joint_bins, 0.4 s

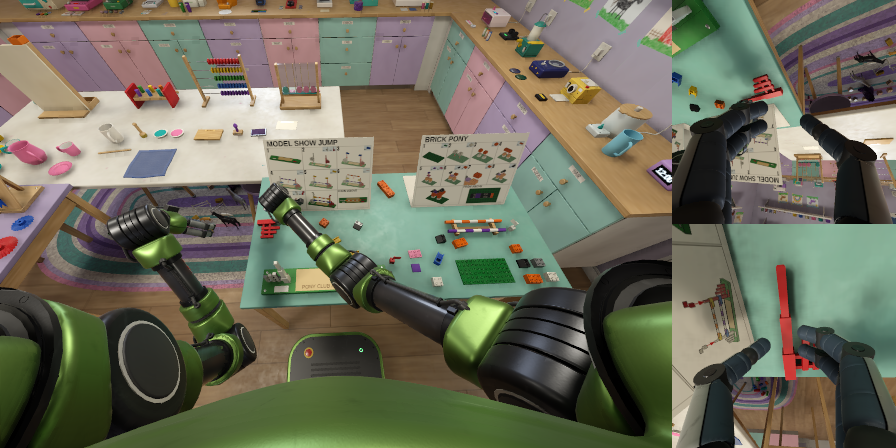R joints -40 35 60 154 58 48, 620 193 820, 7 12 -99, -100 -2 -7, 30, tips 0 -24 145, 12 23 147, -12 23 146. L joints 31 4 135 0 -92 -138, 479 392 984, 41 -25 -88, 47 88 -4, 35, tips 0 27 146, 12 -26 147, -12 -26 147. Torso joints 583. Base. Head -2 58. Camera 103 -1 1574, 53 -2 -85, -4 -100 0

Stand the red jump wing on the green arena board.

128 128 127 128 127 128 60 128 128 128 128 128 128 128 128 128 128 128 128 128 128 128 72 128 128 128 128 128 128 128 128 128 128 128 128 128 128 128
